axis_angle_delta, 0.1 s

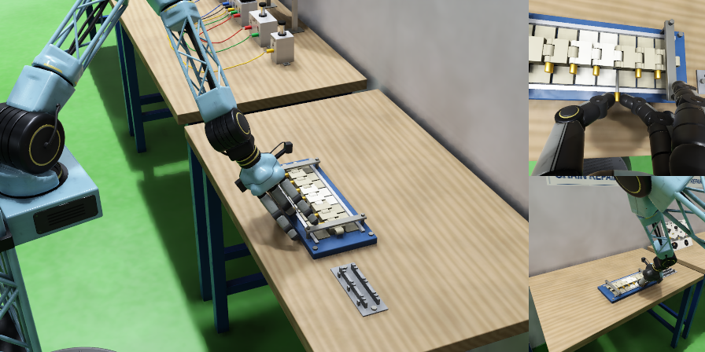R 618 -197 48, 47 -18 -86, -21 -97 9, 5, tips 0 -15 175, 30 99 175, 0 14 177, -30 98 176. Base. Camera -204 -1475 1138, 43 72 -55, 85 -52 -2

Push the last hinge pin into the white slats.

position: 0.4 -0.1 0.0; rotation: -0.11 0.99 -0.01 0.5; gripper: 0.0; thumb: 0.0 1.7 -0.8; index: 0.0 0.0 0.0; middle: 0.0 -2.6 -1.3; ring: 0.0 0.0 0.0
base: 0.0 0.0 0.0
